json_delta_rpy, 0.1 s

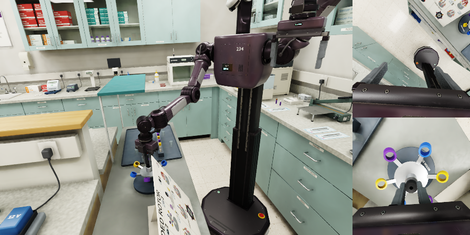R 624 -176 129, 0 0 -100, -21 98 0, 25. L 422 355 608, 0 0 -100, 0 -100 0, 110. Base. Camera 1098 518 684, -66 -66 -36, -70 72 -5

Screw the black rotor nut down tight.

{"right": {"rotation": {"roll": 0.0, "pitch": 0.0, "yaw": -6.1}, "grip": 0.34}}
